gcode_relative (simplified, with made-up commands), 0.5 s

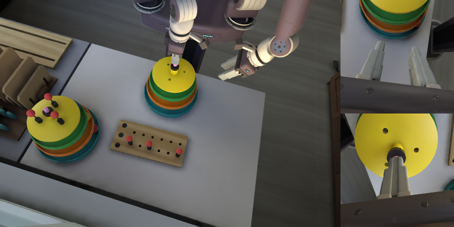R 308 -40 247, 0 0 -100, 100 -8 0, 0. L 315 147 245, -8 -53 -84, -99 14 0, 40. Base. Camera 837 -24 887, -44 0 -90, -16 98 8

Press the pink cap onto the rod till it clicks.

T1 G91 G1 X1.6 Y0.0 Z26.4 A0.4 B-0.1 C0.0 S0.0
T2 G91 G1 X1.4 Y0.4 Z-0.6
